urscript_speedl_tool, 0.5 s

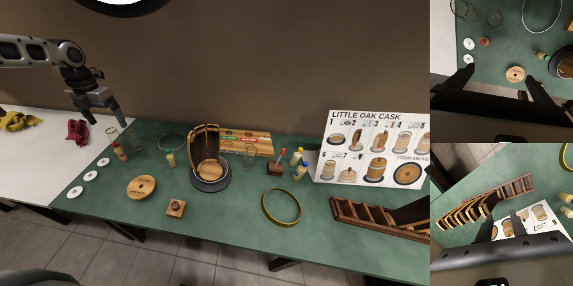R 536 276 192, 16 98 -7, -89 18 41, 36. L -376 294 414, 0 100 0, 99 0 -16, 110. Base. Camera 546, 0 69 72, 100 0 0

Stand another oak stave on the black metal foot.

speedl(in_tool([-0.005, -0.092, 0.050, 0.07, -0.05, -0.31]), a=5) # right
rq_move(171) # right
speedl(in_tool([0.000, 0.000, 0.000, 0.00, 0.00, 0.00]), a=5) # left
rq_move(0) # left
set_base([0.000, 0.000, 0.000])
